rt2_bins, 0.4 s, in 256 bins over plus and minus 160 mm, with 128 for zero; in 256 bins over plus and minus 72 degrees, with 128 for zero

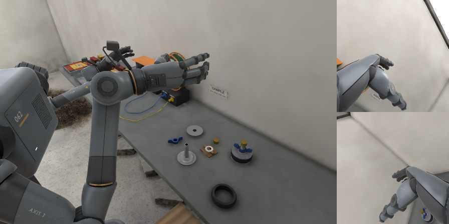R 588 -55 1411, 65 76 0, 76 -65 2, 96, tips 17 -13 122, 29 106 124, 6 107 125, -18 107 121. L 405 451 1277, 76 -64 14, -56 -74 -36, 96, tips 17 13 122, 29 -106 123, 6 -107 125, -18 -107 121. Base. Camera 454 -553 1595, 13 81 -57, 98 -20 -6

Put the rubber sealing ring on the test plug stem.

0 128 128 128 128 128 128 0 128 128 128 128 128 128 128 128 128 128 128 128 128 128 128 128 128 128 0 128 128 128 128 128 128 128 128 128 128 128 128 150 128 130
